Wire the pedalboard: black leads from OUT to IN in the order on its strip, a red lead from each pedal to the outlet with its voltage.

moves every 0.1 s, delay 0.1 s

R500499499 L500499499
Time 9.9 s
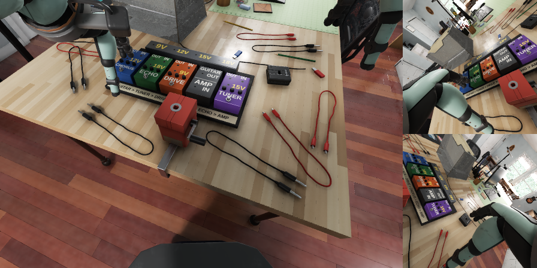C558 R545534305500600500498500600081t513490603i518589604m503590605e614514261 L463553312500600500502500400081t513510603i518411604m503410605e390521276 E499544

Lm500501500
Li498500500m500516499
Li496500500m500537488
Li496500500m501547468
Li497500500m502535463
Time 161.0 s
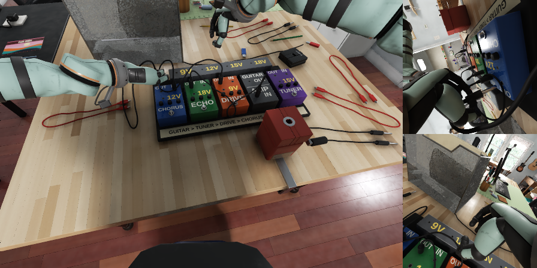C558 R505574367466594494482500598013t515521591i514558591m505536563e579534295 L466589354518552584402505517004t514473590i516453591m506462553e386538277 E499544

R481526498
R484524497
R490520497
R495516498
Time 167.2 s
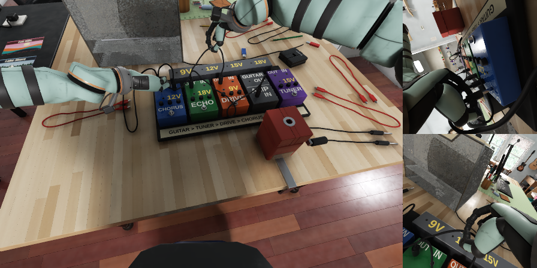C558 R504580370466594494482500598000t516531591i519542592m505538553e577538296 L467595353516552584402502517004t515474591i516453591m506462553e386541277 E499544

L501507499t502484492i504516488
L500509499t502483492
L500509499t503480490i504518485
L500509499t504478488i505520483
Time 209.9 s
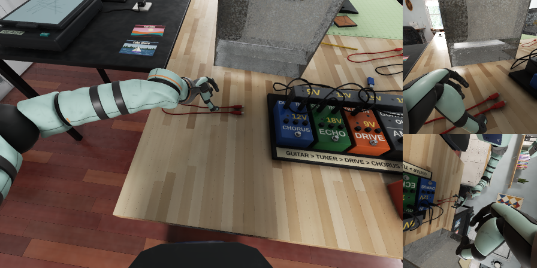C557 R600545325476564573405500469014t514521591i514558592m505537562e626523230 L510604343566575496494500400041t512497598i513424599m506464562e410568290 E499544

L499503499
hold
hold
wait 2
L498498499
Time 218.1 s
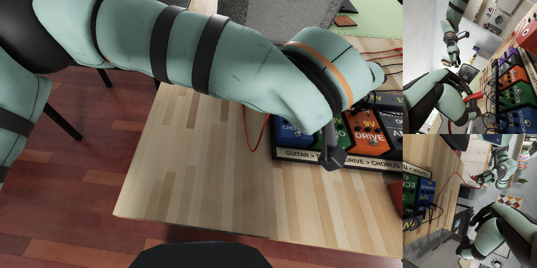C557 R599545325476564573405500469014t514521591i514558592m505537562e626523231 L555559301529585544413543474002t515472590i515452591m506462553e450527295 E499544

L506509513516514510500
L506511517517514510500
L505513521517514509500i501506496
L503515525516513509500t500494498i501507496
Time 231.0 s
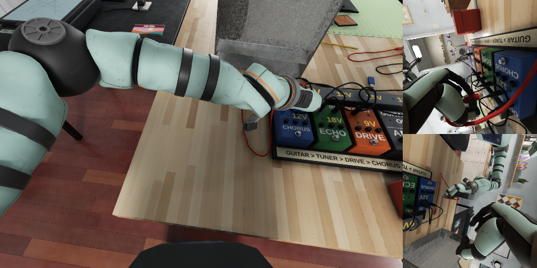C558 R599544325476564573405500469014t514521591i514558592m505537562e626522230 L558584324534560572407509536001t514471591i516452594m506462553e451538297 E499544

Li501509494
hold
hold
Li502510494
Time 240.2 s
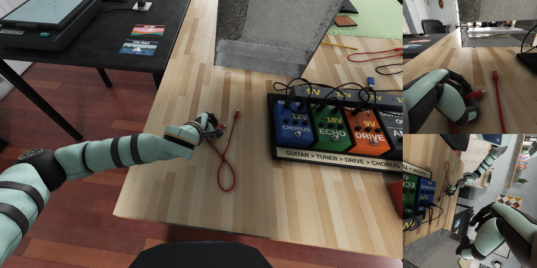C557 R599545325476564573405500469014t514521591i514558592m505537562e626523231 L511620327565574514521500402001t515471589i517452591m505463556e414591280 E499544

L500498499t500496499i500505498m500500498
L500496499t501495498i501506497m500499498
L499489499t501496498i501505497
L499479499t501497499
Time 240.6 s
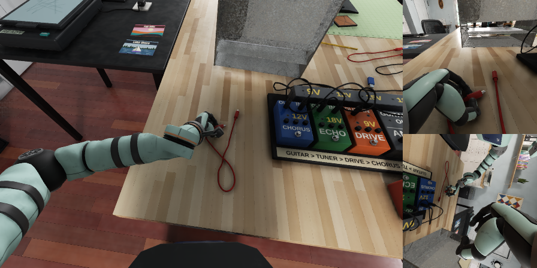C557 R599545325476564573405500469014t514521591i514558592m505537562e626523230 L511620327565574514521500402002t515472590i516452592m505463553e414591280 E499544

L499468499i500504498
L500457499e502481513
L500452499e502476515
L500451499e503475514
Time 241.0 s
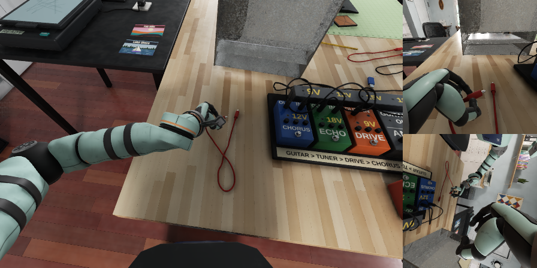C558 R599545325476564573405500469014t514521591i514558592m505537562e626523230 L511604327565574514521500402003t515472590i515452592m505462553e414583285 E499544

L499458499e504478512
L499470499
L499482499
hold
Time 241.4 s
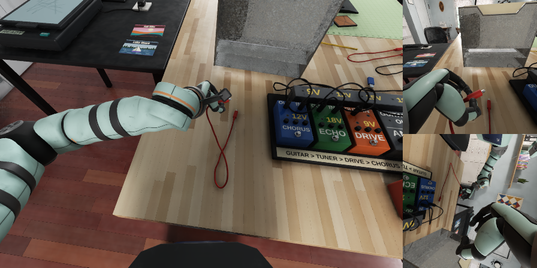C557 R599545325476564573405500469014t514521591i514558592m505537562e626523231 L511590327565574514521500402003t515472590i515452592m505462553e415577289 E499544

L499497499
hold
hold
L502495495502501501500
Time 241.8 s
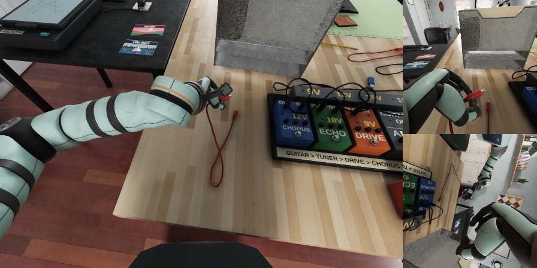C558 R599545325476564573405500469014t514521591i514558592m505537562e626523230 L511588327565574514521500402003t515472590i515452592m505462553e415576289 E499544

L506492489504503503500
L511487482506506506500
L516482475509509508500
L521477469512512510500
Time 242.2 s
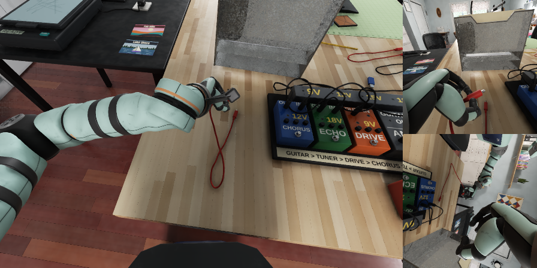C558 R599545325476564573405500469014t514521591i514558592m505537562e626523230 L513585323562577515516506401003t515472590i515452592m505462553e418574291 E499544

L524474466514514511500
L524475467514515512500e526476511
L523477470514515512500e526473510
L523479473515515512500
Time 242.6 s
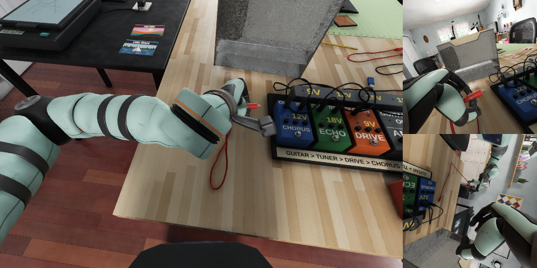C557 R599545325476564573405500469014t514521591i514558592m505537562e626523230 L523576310552583520493527404003t515472590i515452592m505462553e429566295 E499544

L522480475515515512500
L521482479514515512500
L520485483514515512500
L519487486515515512500
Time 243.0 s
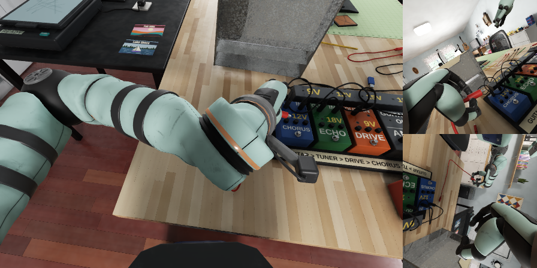C558 R599545325476564573405500469014t514521591i514558592m505537562e626523230 L534567299540587530462545419003t515472590i515452592m505462553e442553298 E499544

L518488488515515511500
L517490492514515511500
L517492496514515512500e509480499
L516494498515515512500t501495498i501505497e506481499
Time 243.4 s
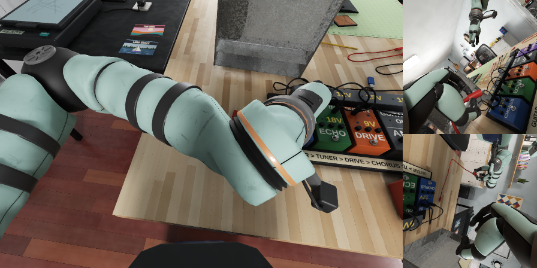C558 R599545325476564573405500469014t514521591i514558592m505537562e626523230 L541563295533585540440552439003t515472590i515452592m505462553e447546298 E499544

L515497501515515512500t501494497i501506496e505484498
L514498505515515511500t501493497i501507496e504487498
L513500509515514511500t501492497i502508496
L512503512514514512500t501491496i502509495
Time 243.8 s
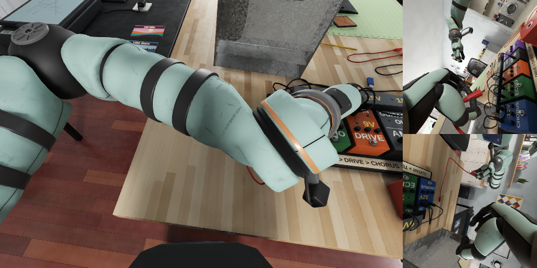C557 R599545325476564573405500469014t514521591i514558592m505537562e626523231 L549562297528581552420550467002t515472590i515452591m505462553e449539297 E499544

L511504515514515512500t501490496
L510506519515515512500i501510494
L509508522515515512500t502490496
L508510525515515512500
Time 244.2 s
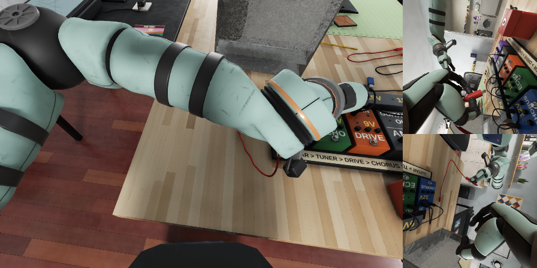C557 R599545325476564573405500469014t514521591i514558592m505537562e626523230 L554564304527572564407537496002t515471590i517452591m505462553e450534297 E499544

L508512528515515512500
L507515530514515512500e508487496
L506516532514514511500
L504519529512512510500
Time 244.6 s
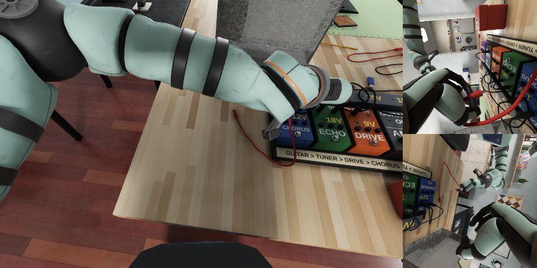C557 R599545325476564573405500469014t514521591i514558592m505537562e626523230 L559570317530562572405517524002t515471590i517452591m505462553e452529295 E499544

L503522523510510508500
L502521516507507505500
L500519508504503503500
L499513502t501491496i501509495
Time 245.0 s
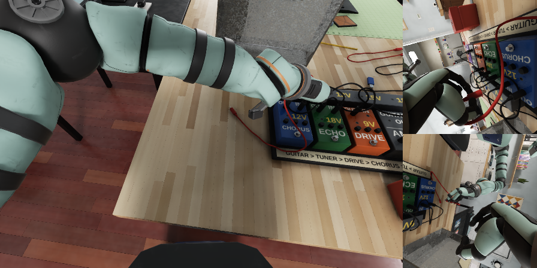C557 R599545325476564573405500469014t514521591i514558592m505537562e626523230 L561581329534554577409500541002t515471590i517452591m505462553e457531295 E499544

L499508499t500495498i500506497
L499503499500500500500t500496499i499505498
hold
hold
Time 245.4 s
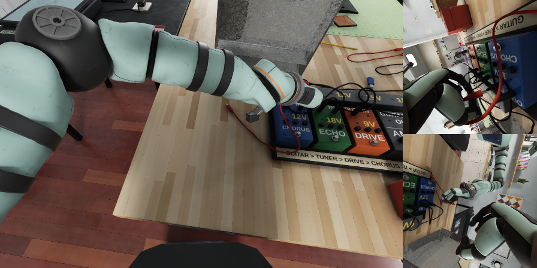C557 R599545325476564573405500469014t514521591i514558592m505537562e626523230 L561585330534554577409499541002t514472590i517452592m505462553e457534295 E499544

Lt501495498i500506497
hold
hold
hold
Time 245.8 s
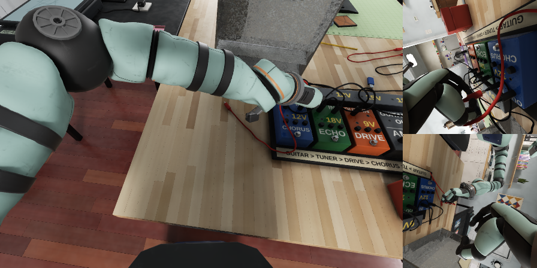C557 R599545325476564573405500469014t514521591i514558592m505537562e626523230 L561585330534554577409499541002t514472590i515452592m505462553e457534295 E499544

hold
hold
hold
hold
